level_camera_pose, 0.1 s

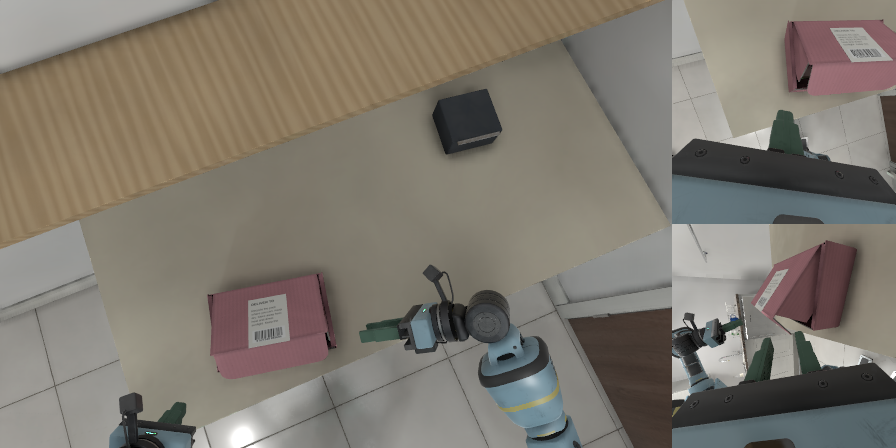R 69 887 20, -90 43 -12, 37 87 33, 31. L -258 858 -109, 6 93 37, 99 -3 -10, 0. Base. Camera 1069, 1 97 24, 100 -1 0
R517722255410543488537587533031 L436714223506593537599497490000 B500500500

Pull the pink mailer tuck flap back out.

R515727252403521487513587548031 L435714221505591542599500488000
